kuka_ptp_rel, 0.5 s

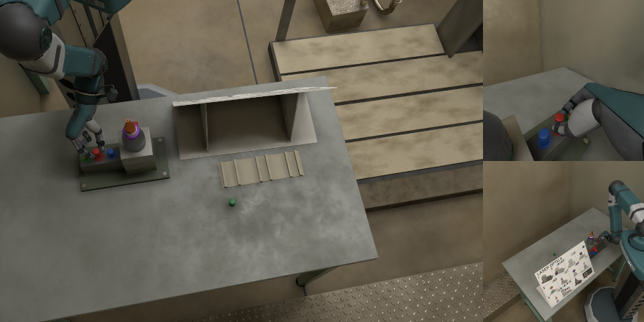R joints 81 78 134 -81 49, 149 -347 105, 50 -28 -82, -48 -88 0, 5, tips 16 33 125, 16 62 125, 7 45 63. Torso joints 921. Base. Camera 605 -679 1296, -7 36 -93, 93 37 8

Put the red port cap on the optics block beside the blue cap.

PTP_REL {A1 -0.01, A2 1.20, A3 -1.13, A4 -0.06, A5 0.01}
GRIP(0.0)
